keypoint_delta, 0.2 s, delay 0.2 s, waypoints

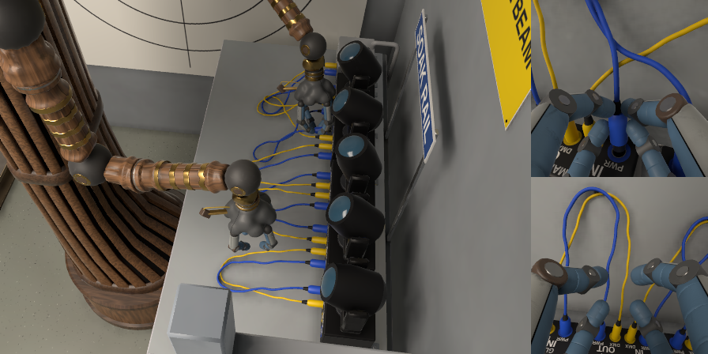R -11 1232 654, 9 100 0, 66 -6 75, 43, tips 0 -31 179, 32 0 179, 1 31 179, -31 0 179. L 191 1325 1116, 10 93 -36, -57 35 74, 22, tips 0 16 178, 19 -1 175, 3 -26 179, -22 2 177. Base. Camera 1391, 1 82 57, 100 -2 0

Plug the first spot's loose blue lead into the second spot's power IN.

R500500500502500503496500497t500501499i500501500m500500500r500500500 L510500499507495489491506510t500490495i495501497m496517493r510497495 B500500500
